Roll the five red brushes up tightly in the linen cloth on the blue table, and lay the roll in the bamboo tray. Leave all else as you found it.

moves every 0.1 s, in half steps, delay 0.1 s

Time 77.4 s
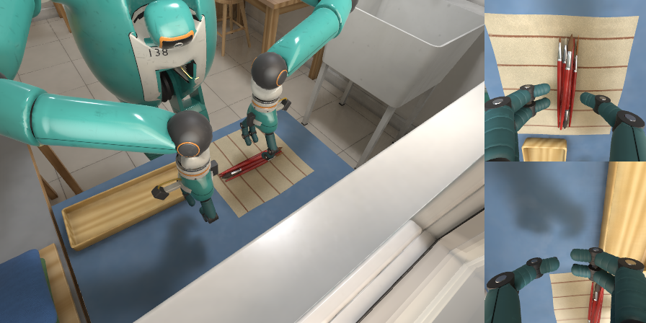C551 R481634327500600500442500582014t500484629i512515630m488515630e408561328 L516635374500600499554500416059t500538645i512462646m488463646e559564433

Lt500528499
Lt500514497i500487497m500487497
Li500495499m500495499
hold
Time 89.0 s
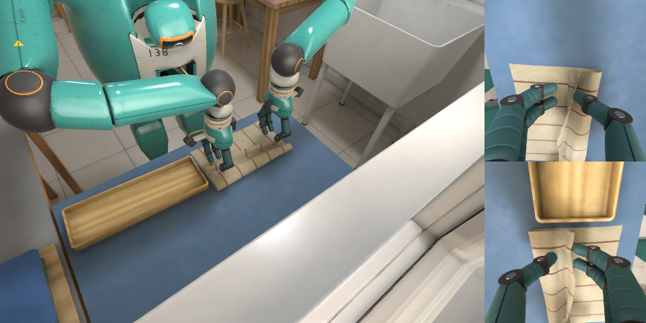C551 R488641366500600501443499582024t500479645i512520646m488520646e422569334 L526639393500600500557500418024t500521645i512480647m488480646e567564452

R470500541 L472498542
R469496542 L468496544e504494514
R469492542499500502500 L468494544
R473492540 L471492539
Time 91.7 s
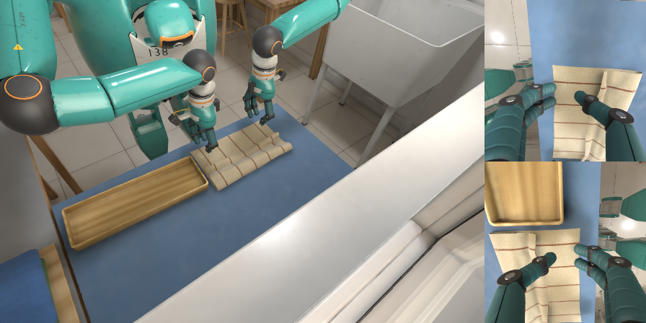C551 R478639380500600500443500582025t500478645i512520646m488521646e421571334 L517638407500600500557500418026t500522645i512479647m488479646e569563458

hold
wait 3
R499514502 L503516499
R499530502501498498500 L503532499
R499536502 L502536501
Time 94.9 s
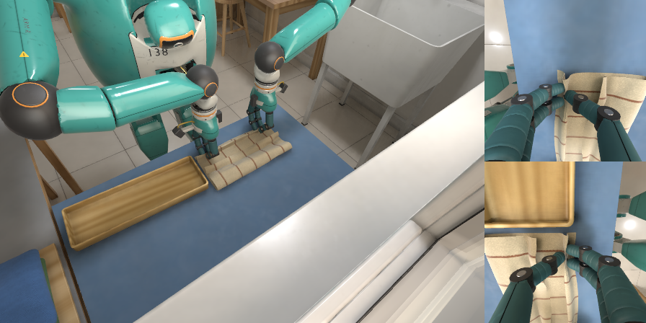C551 R480647377501600500442500581000t500492646i512509646m488509647e420574335 L519646404500600500557500418000t500508646i512492647m488492647e568568457

Rt500505500i500495500m500495500 Lt500497500i500506500m500505500
Rt500500499i500495500m500495500 Lt500500499i500507499m500506499
R497506501i500494500m500494500 Li500503499m500507499
Rt500503499i500498499m500498499 Lt500493497i500505497m500505497
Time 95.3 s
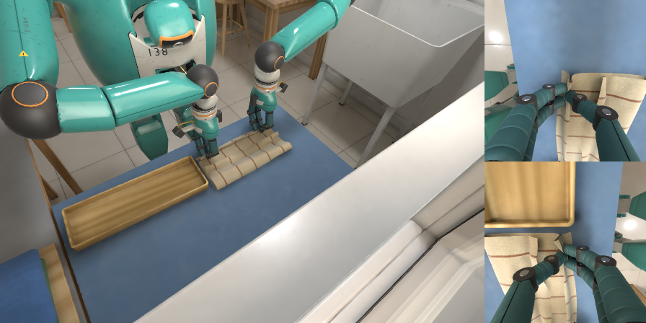C551 R480646377501600500442500581000t500493646i512506647m488506647e420574335 L519646404500600500557500418000t500508646i512495648m488494648e568568457

Rt500508498i500496498m500496498 Lt500488495i500507496m500507496
Rt500513495i500494496m500494496 Lt500485494i500510495m500508495
Rt500514494i500491496m500491496 L500504500
hold
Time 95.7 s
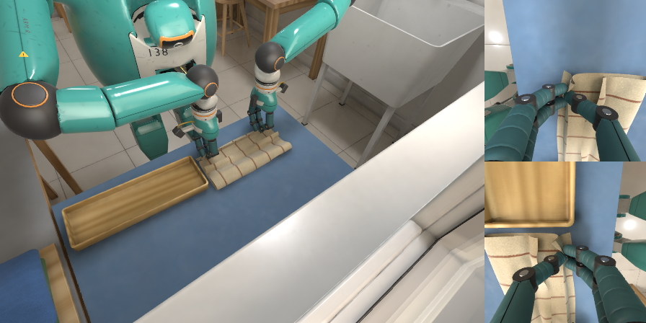C551 R480646377501600500442500581000t500494646i512505647m488505647e420574335 L519646404500600500557500418000t500506646i512495647m488495647e568568457

Ri500491496m500491496
hold
hold
hold
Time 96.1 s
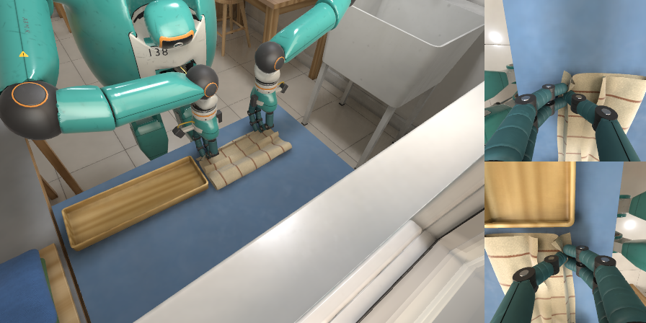C551 R480646377501600500442500581000t500494646i512505647m488506647e420574335 L519646404500600500557500418000t500506646i512495647m488495647e568568457

hold
R506486490 L508484491
R514466478501502503500 L516462479502498501500
R525444464 L527444465m500509496
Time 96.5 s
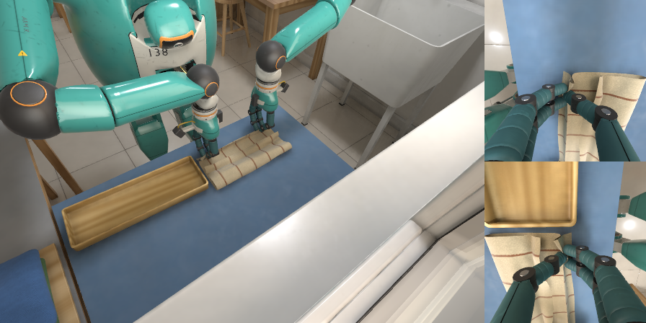C551 R481644376500600500442500582000t500494646i512505647m488506647e420574334 L520643403500600500557500418000t500506646i512495647m488495647e568567457

R530438455500502500500 L533440457
R538446445 L539444446
R540462440 L543462439500500500500
R544486433 L548486435
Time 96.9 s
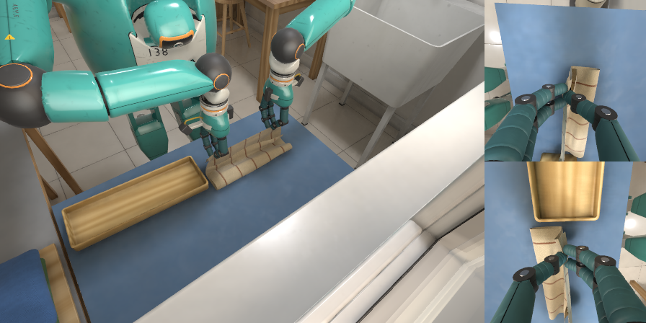C551 R488633366500600500443500582000t500494646i512505647m488506647e422566333 L527631393500600500558501419000t500505646i512495647m488495647e568560454

R544506433 L548508435
R539526444 L540526445
R530536455 L533538457
R520542468 L524542470
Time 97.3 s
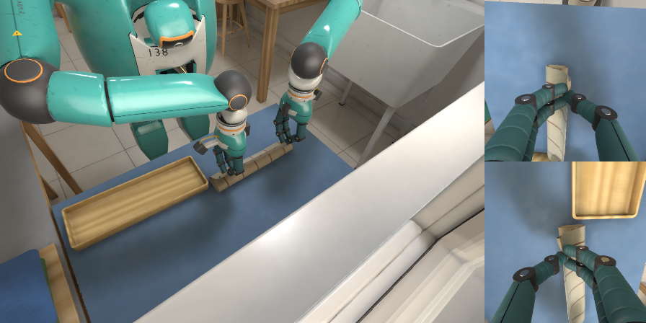C551 R497635353500600500443499582000t500494646i512505647m488506647e425564334 L536633379499600501558501419000t500505646i512495647m488495647e566560447

R512536479 L515536481
R504522489 L507522492
L503510499
hold
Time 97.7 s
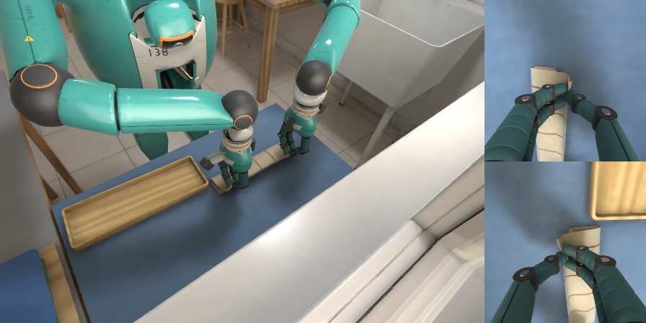C551 R500640349500600500443500582000t500494646i512505647m488506647e428568336 L539639376499600500558501419000t500505646i512495647m488495647e564564444

R499504502
hold
hold
hold
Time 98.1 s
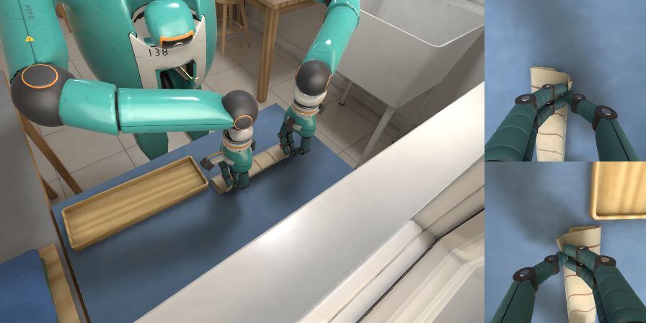C551 R500640349500600500443500582000t500494646i512505647m488506647e428568336 L539639376500600500558500419000t500505646i512495647m488495647e564564444

hold
hold
hold
Rt500508496i500495497m500494497 Lt500492496i500507497m500505497
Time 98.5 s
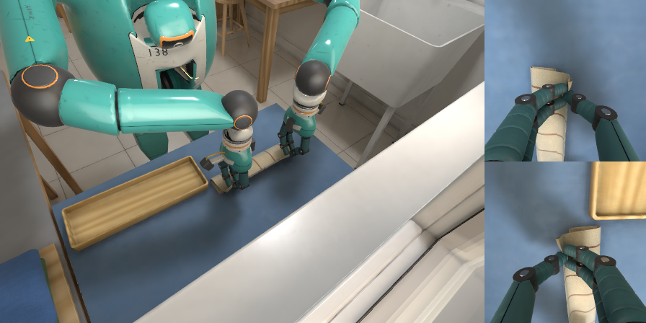C551 R500641349500600500443500582000t500494646i512505647m488506647e428568336 L539639376500600500558500419000t500505646i512495647m488495647e564564444

Rt500498498i500503499m500503499 Lt500502498i500497498m500497499
Rt500490499i500510499m500510499 Lt500511500i500490500m500490500
Rt500488500i500511500m500511500 Lt500513500i500488500m500488500
Rt500489501i500510501m500510501
